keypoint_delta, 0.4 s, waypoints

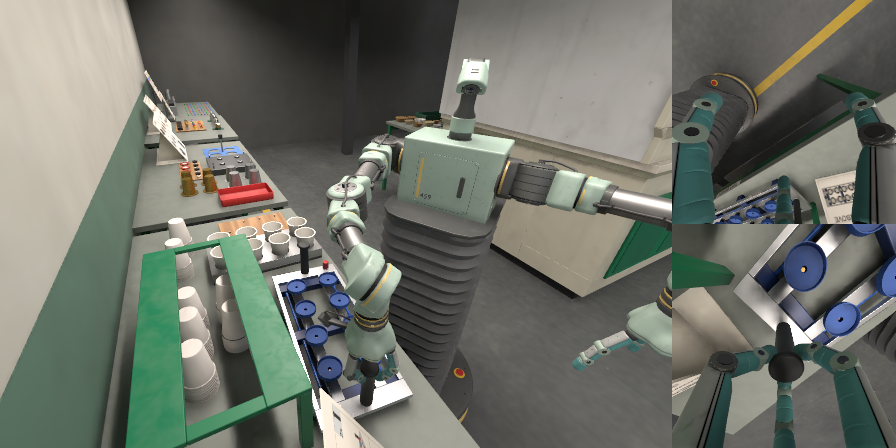R 78 560 392, 5 100 2, 78 -5 62, 22, tips 0 -17 145, 17 10 146, -17 10 146. L 537 489 346, 0 100 0, 30 0 -95, 142, tips 0 82 147, 71 -41 147, -71 -41 147. Base. Camera 708, 1 49 87, 100 -2 0

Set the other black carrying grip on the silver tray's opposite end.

R500506500511499509488501490t500510496i482492490m519492490 L499500500501500500501500500m500500500 B500500500
